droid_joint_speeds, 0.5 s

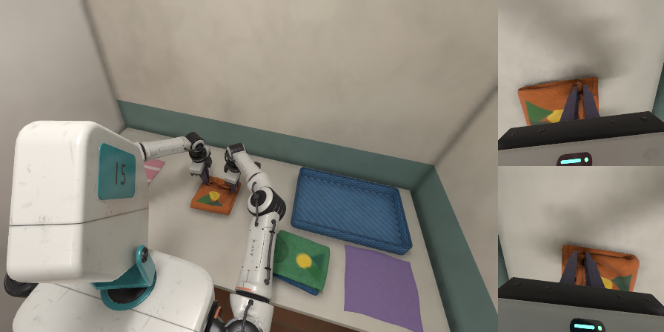R joints 104 -1 -126 44 -58 67 130, 650 -49 41, 19 5 -98, -98 5 -19, 18. L joints 106 5 -128 49 -57 65 128, 655 91 41, 19 -5 -98, 98 6 19, 12. Torso joints 240. Base. Camera -67 -245 887, 71 14 -69, 25 -96 7

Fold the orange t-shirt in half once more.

[0.00, 0.00, -0.04, 0.04, -0.08, -0.16, 0.04, 0.77, -0.02, 0.04, 0.06, 0.06, -0.18, -0.13, 0.06, 0.76, 0.002, 0.000, 0.000, 0.000]
